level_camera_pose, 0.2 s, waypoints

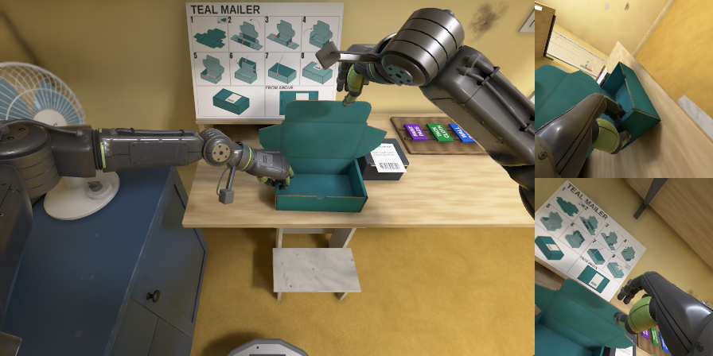R 164 262 466, 0 94 34, 0 -34 94, 22, tips 15 28 124, 23 65 126, 6 65 125, -10 40 66, -21 39 59. L 26 501 419, 16 94 30, -99 16 1, 4, tips 13 -37 122, 24 -55 124, 5 -56 124, -10 -43 56, -22 -41 51. Base. Head 0 49. Camera 1410, 0 75 66, 100 0 0
R541566367500594534500466594022t500500500i500500500m500500500r500500500l500500500 L507625355516594530401516501004t500500500i500500500m500500500r500500500l500500500 B500500500 E500500

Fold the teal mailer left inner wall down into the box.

R542570368500594534501466594022 L506627354515594530401516501000t506474489i497512494m500511494r500501501l501500501
